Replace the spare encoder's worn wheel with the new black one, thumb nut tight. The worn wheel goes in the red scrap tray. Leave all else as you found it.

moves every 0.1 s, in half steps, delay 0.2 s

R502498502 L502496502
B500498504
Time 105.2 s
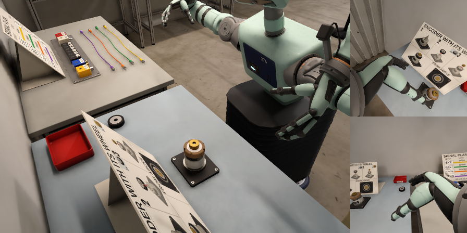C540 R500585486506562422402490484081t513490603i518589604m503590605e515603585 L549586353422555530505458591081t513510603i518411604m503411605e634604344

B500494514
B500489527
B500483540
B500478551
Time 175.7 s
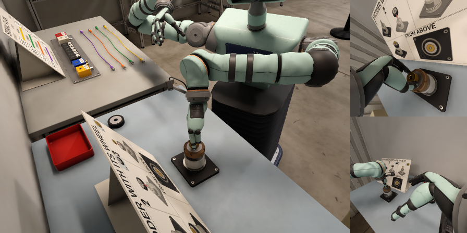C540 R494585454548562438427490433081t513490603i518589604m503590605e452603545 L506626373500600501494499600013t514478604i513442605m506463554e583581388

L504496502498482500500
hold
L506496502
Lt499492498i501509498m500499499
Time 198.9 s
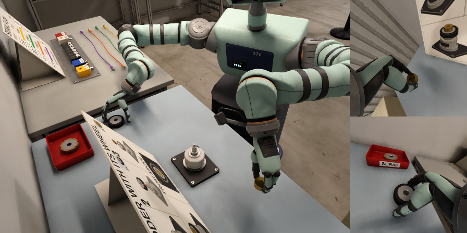C540 R439649427495590456400500509074t513496604i518583605m504582605e447607517 L540619334500600500478500597013t512479604i512444606m506463553e608580379

R502498500
hold
R500498500 Lt503485496
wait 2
R502498502
Rt500503500i500497500m500497500
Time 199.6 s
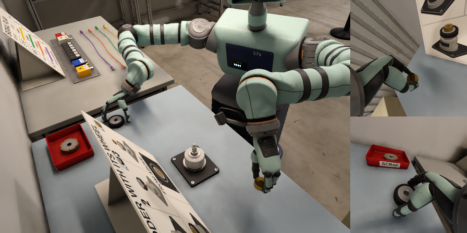C540 R439649427495590456400499510074t513496604i518583605m504582605e447607517 L540620334500600500478500597013t514479604i512444606m506463553e608580379

R500498500t500508500i500492500m500491500
Rt500512500i500489500m500487500
R500498500t500511500i500489500m500487501
Rt500502500i500499500m499499500
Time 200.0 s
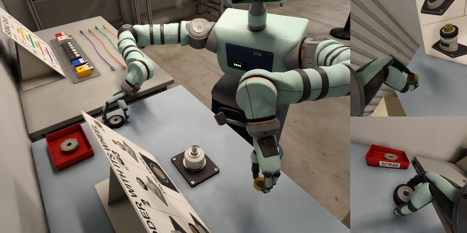C540 R438649427495590456400499510064t513501605i518577606m504578605e447607517 L540620334500600500478500597013t514479604i512444606m506463553e608580379

Rt500508500i499497500m499500500
Rt501517499i499492500m499497499 Lt500485496
Rt501520499i499488500m500495500
R500494502500498498500
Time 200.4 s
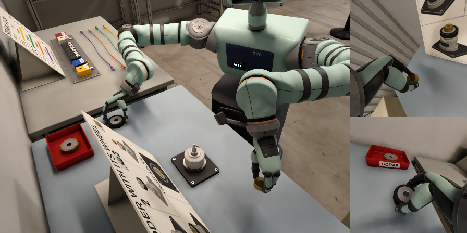C540 R438649427495590456400499509056t512505605i518573605m504574605e447607517 L540620334500600500478500597013t514479604i512444606m506463553e608580379

R500478502500494498500t501520498i500485499m500491500
R504458498498488500500m500491499
R523442485500480500500
R545436468500474500500
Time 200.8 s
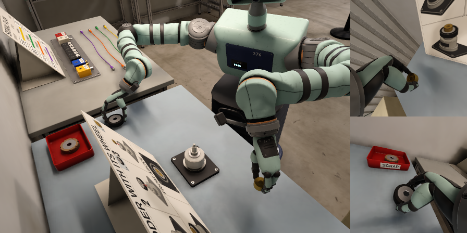C540 R438646427498590456400500506053t512507605i518573606m504573605e447606517 L540620334500600500478500597013t513479604i512444606m506463553e608580379

R560450453500470500500
R570464445500472500500
R574470443498474500500
R574470445498472500500
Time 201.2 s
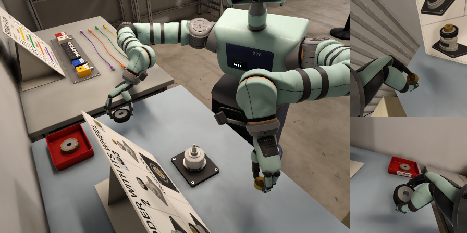C540 R449635418506590457401500486053t512507605i518572606m504573605e447603514 L540619334500600500478500597013t513479604i512444606m506463553e608580379

R576468445500472500500
R576468445500472500500
R574470445498472500500
R574472445498474500500
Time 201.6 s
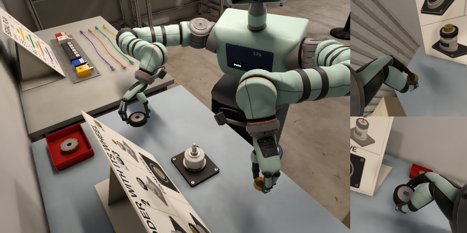C540 R465629405515590459406500466053t512507605i518572606m504573605e448604500 L540619334500600500478500597013t513479604i512444606m506463553e608580379

R574472443498474500500
R574472443498472498500
R576478443498472498500
R576486443498472500500
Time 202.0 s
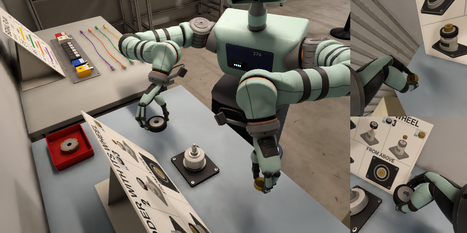C540 R482624392523590463415500447053t512507605i518572606m504573605e453603485 L540620334500600500478500597013t513479604i512444606m506463553e608580379

R576494445498472500500
R570500447498476500500
R556500457498480500500
R541502470498486500500
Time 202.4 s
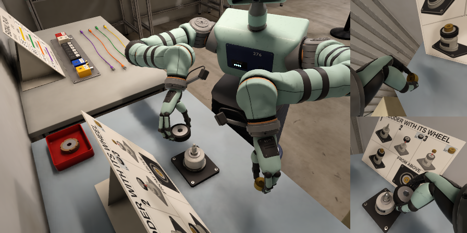C540 R499622379531590469429500430053t512507605i518572606m504573605e461604471 L540620334500600500478500597013t513479604i512444606m506463553e608580379

R521500485498492498500 Lt500486496
hold
hold
R500496504
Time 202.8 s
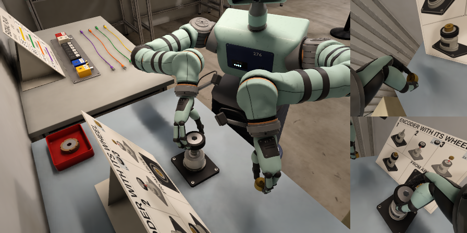C540 R506623373534590472436500423053t512507605i518572606m504573605e467606464 L540620334500600500478500597013t513479604i512444606m506463553e608580379

hold
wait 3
R498496504
hold
R500496504
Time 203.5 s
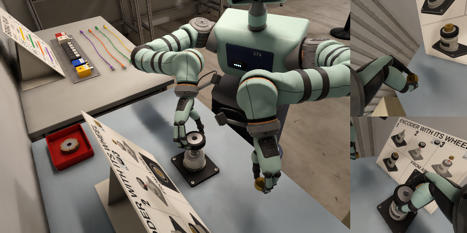C540 R506623373534590471436500424053t512507605i518572606m504573605e467606464 L540620334500600500478500597013t513479604i512444606m506463553e608580379

hold
hold
R500506504502498504500
R500514504502498508500
R500516502
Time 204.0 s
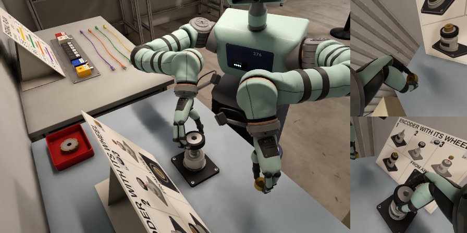C540 R506623374534590472436500423053t512507605i518572606m504573605e467606464 L540620334500600500478500597013t513479604i512444606m506463553e608580379

R502514502
R502514502
R500516504
R500518504
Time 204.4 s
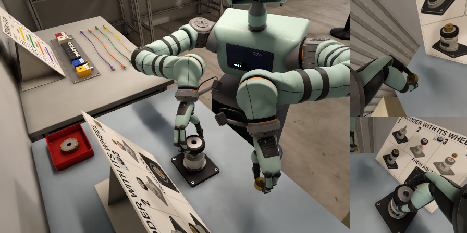C540 R506628373531591473436499423053t512507605i518572606m504573605e467608464 L540620334500600500478500597013t513479604i512444606m506463553e608580379

R500516504
R500508504
hold
hold
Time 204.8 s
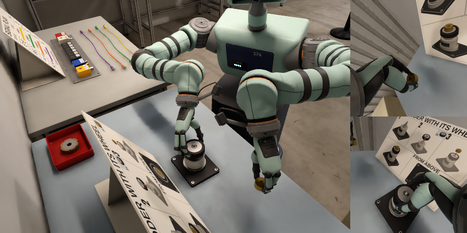C540 R506631374531591473436499423053t513507605i518572606m504573605e467611464 L540620334500600500478500597013t513479604i512444606m506463553e608580379

hold
Rt500511500i499493500m500496500
R500498502t500501500i500500501m500500501
R500496502t500499500i500501500m500501500
R500492502t500499500i500501500m500502500
R502476502t500498500i500502500m500502500
R500458504t500498500i500503500m500503500
R487446517500506500500t500494500i500506500m500506500
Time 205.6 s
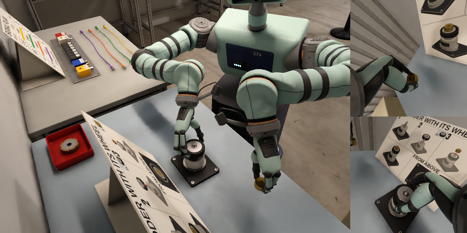C540 R506631374531591473436499423057t513504605i518574606m504574605e467610464 L540620334500600500478500597013t513479604i512444606m506463553e608580379

R471444531500514500500 L500496506
R452456546500516500500 L491496514
R435472559500516500500 L481496525500498500500
R427480567502516500500 L464496542500496500500
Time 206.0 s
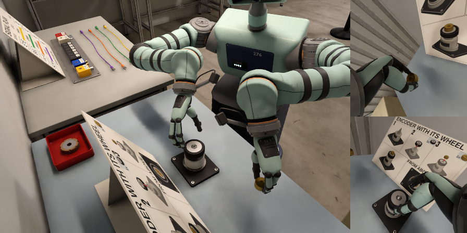C540 R503621377530591471432499426068t513499605i518580606m504580606e465604466 L540620334500600500478500597013t513479604i512444606m506463553e608580379

R427480567502516500500 L449498560500494500500
R427480567500516500500 L443500571500494500500
R429480567502516500500 L439498577500494500500
R429480565502518500500 L437498577500492500500
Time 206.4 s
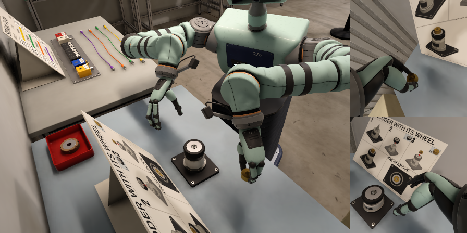C540 R487616390526591467424499435070t513498605i518581606m504581606e456600480 L533620342500600500475500597013t512479604i512444606m506463553e601578382

R429480565502518502500 L437500577500492500500
R431482565502516502500 L437502575500494500500
R433480563500516500500 L441504573500494500500e430508539
R442482555500514500500 L455508560500494502500
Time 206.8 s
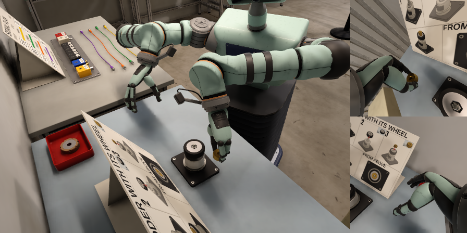C540 R471612404521591464416499446070t513498605i518581606m504581606e450597496 L518621359500600499469501595013t512479604i512444606m506463553e587575389

R456486542502510500500 L468510541502496502500
R471490527502508500500 L485506523
R485492517 L498500508
R494494508
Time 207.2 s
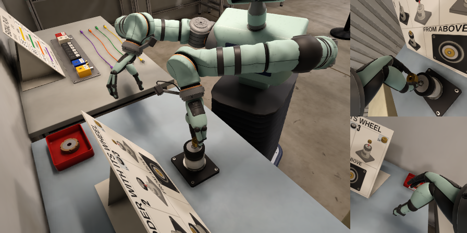C540 R457609416518591462411499455070t513498605i518581606m504581606e448594510 L507623372500600500465500594013t512479604i512444606m506463553e574575396

hold
hold
hold
R504496500
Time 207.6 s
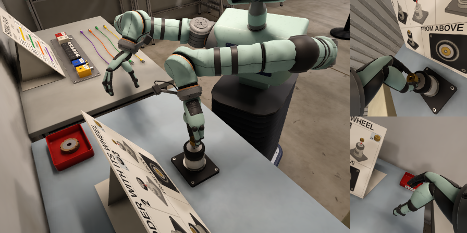C540 R454609418517591462410499456070t513498605i518581606m504581606e448594513 L506623373500600500465500594013t512479604i512444606m506463553e574575397

hold
R506496498 L504496500
R508496498
hold
L504496500498498500500
hold
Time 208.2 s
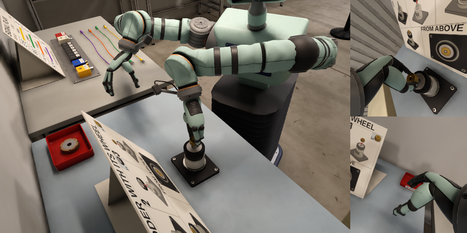C540 R455609418517591462410499456070t513498605i518581606m504581606e448594512 L506623373500600500465500594013t512479604i512444606m506463553e574575397

L502498502500500500500
R502496500 L502502502
L502506502
L504506502
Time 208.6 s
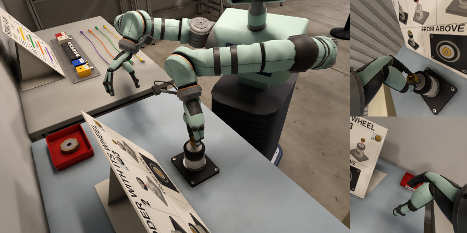C540 R455609418517591462410499456070t513498605i518581606m504581606e448594512 L506623373500600500465500594013t512479604i512444606m506463553e573575397

L504506500
L504504500
L504502502
L504500500500512500500
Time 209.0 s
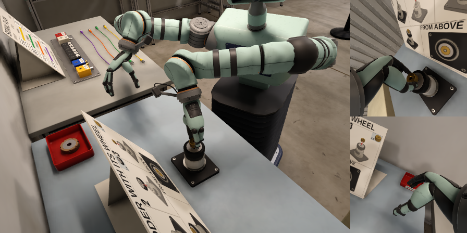C540 R455609418517591462410499456070t513498605i518581606m504581606e448594512 L506625373500600500465500594013t513479604i512444605m506463553e573576397

L504500500500532500500
L504500502500558500500
R504496500 L504500502502584500500
L504500502502598500500
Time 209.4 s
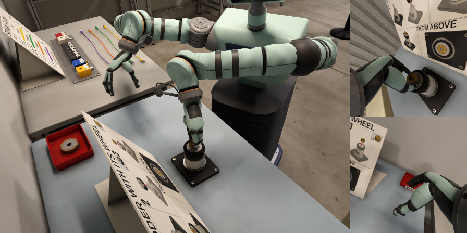C540 R455609418517591462410499456070t513498605i518581606m504581606e448594512 L506626373500600499476501597013t513479604i512444605m506463553e576577394

L504500502502604502500
L504500504502604502500
L504500504500604502500
L504500502500604502500
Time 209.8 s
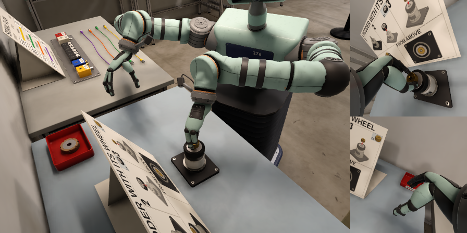C540 R455608418517591462410499456070t513498605i518581606m504581606e448594512 L506626373501600500545500590013t513479604i512444605m506463553e591587382

L504500502502604500500
L504500502502604500500t500486496i503515495
L506500502502604502500
L506498502500604502500
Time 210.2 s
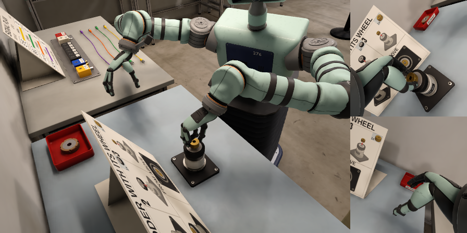C540 R455608418517591462410499456070t513498605i518581606m504581606e448594512 L506626374501600500595499531013t513478604i512443606m506463553e600599377

L506498502500604500500
L504496502502602500500
L504496502502602500500
L504496504500576502500
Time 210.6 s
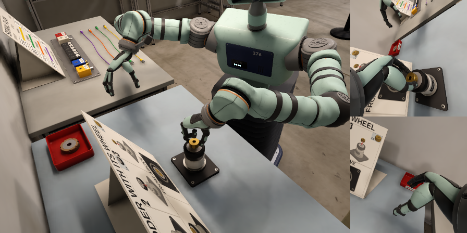C540 R455609418517591463410499456070t513498605i518581606m504581606e448594512 L507626374500600500589499454012t512478604i513443605m506463553e593606378

L504496504498534500500
hold
hold
L506496502500498500500t501487497i501514497
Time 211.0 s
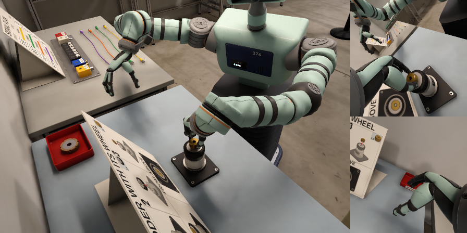C540 R455609418517591463410499456070t513498605i518581606m504581606e448594512 L507626374500600501552501415013t512478604i513444605m506463553e578602386

L504496500500496500500t501494499i501507499
L502498500500488500500t500501500i501500500e498510500
L502498500500456500500i501499500
L504498498500420500500t500501500e568540461
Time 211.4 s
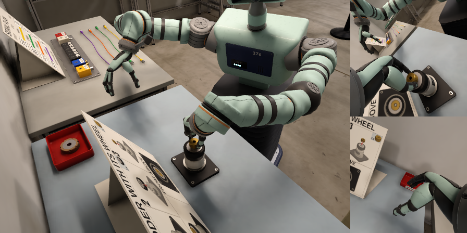C540 R455608418517591462410499456070t513498605i518581606m504581606e448594512 L507626373500600500553500415013t512479604i513443606m506463553e578602386

L506498500500406500500t500501500i499498500
L506496502500404502500t500503500i499497500
L504496502500404502500i500498499
L502496502500404502500
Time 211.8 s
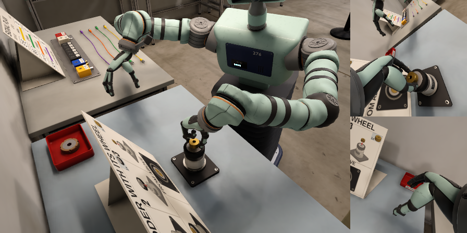C540 R455609418517591463410499456070t513498605i518581606m504581606e448594512 L506626373501600500588499452016t512481604i514440606m506463553e590608379

L502498502500404502500
L502496502500404502500
L502496502500404500500t501501500i500499500m500501504
L502496502500404500500i499499500m500501506
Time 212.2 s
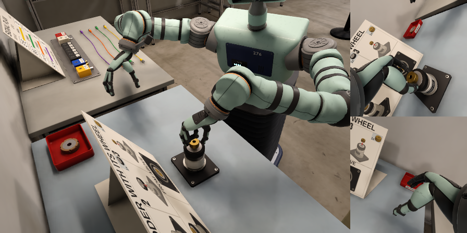C540 R455608418517591462410499456070t513498605i518581606m504581606e448594512 L507626373500600500597500524020t511483604i514439605m506463553e600603376

L500496502500404500500m500501506
L500496502500404500500m499500505
L502496504500404500500m499500504
L502496504500404500500t500501501
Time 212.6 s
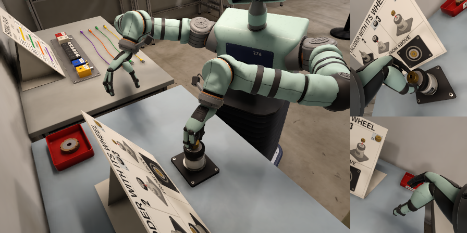C540 R455608418517591463410499456070t513498605i518581606m504581606e448594512 L507626373500600500556500583020t512484604i513438605m506464558e594592380

L502496502498404498500
L502494502498410498500
L502494504500446500500
L504494504500482500500
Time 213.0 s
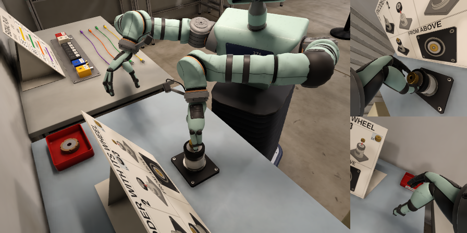C540 R455608418517591463410499456070t513498605i518581606m504581606e448594512 L507626373500600500485500599021t512485605i513437605m505464562e579580391

hold
hold
L502498502
hold
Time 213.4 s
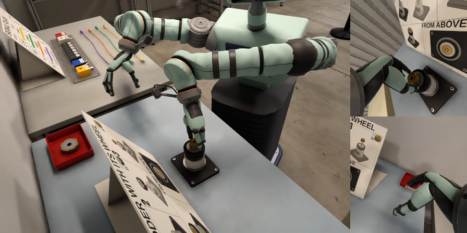C540 R455608418517591463410499456070t513498605i518581606m504581606e448594512 L507626373500600499462501592021t512485605i513437605m505464562e573577396

Lt500494500i500504501
hold
Lt500494499i500504500
hold
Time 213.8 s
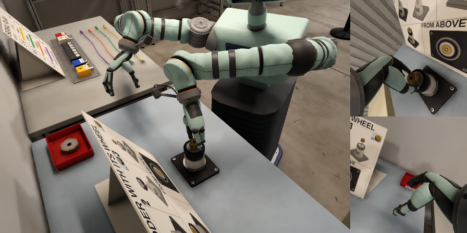C540 R455609418517591462410499456070t513498605i518581606m504581606e448594512 L506626373500600499462501592020t512484605i513438605m505464562e573578396

Lt501494499i501506499m500500499
Lt501489498i501510498m500500497
Lt501487497i501512497
Lm500500497
L504498500500522500500t501486497i501511497m500500497
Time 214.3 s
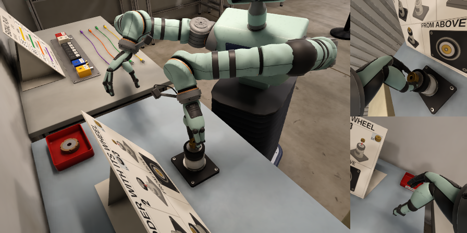C540 R455608418517591462410499456070t513498605i518581606m504581606e448594512 L506626373500600500462500592013t513479605i513443605m505464560e573578396

L504498500500562500500
L504498500502588500500t501487497m500500497
L504498500502596502500
L504498500500596502500
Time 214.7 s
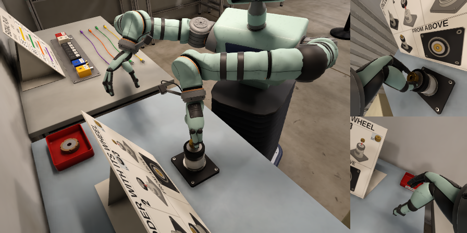C540 R455608418517591462410499456070t513498605i518581606m504581606e448594512 L506626373501600500492500600012t513478605i512443605m505464557e578579392

L504498502500596500500i502512497m500499498
L502498502500598500500
L502498502502598502500
L504498502502596502500
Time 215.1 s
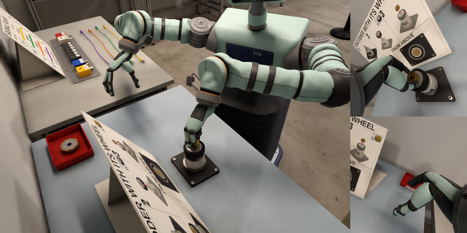C540 R455609418517591462410499456070t513498605i518581606m504581606e448594512 L507626373501600500561500579012t513478605i512442605m505463554e593591380

L504498502500596502500
L502498502500598500500
L502498502502598500500t499489497m500499499
L502498502502596500500
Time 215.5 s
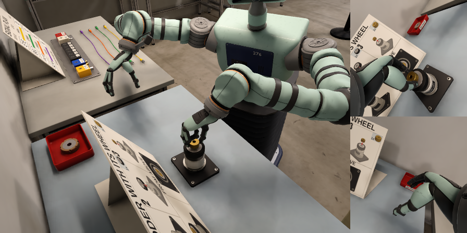C540 R455609418517591463410499456070t513498605i518581606m504581606e448594512 L507626373500600499599500516012t513477605i512442605m505463554e600602376

L502498502500596500500
L504496502500596500500
L504498502500596500500
L504498504500574502500
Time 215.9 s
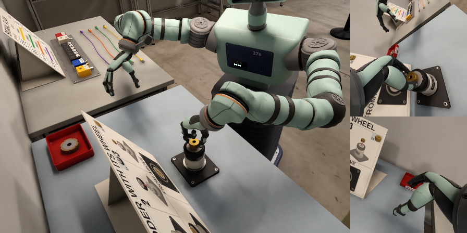C540 R455608418517591463410499456070t513498605i518581606m504581606e448594512 L506626373500600500584500445013t512477604i512442605m505462553e591607379

L504496504498536500500
hold
hold
L506498502500498500500
